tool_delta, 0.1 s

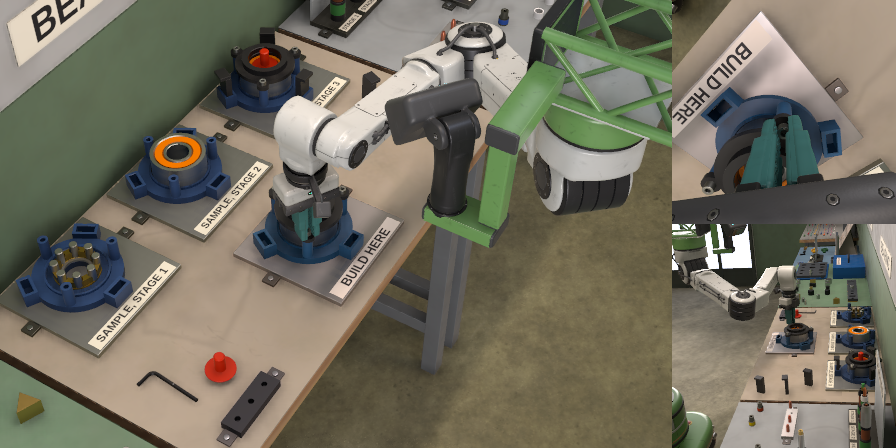R -41 1284 1183, 0 100 1, -88 0 -47, 11. Base. Camera 1364, 0 73 68, 100 0 0

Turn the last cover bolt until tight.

R500500500499500557515 B500500500
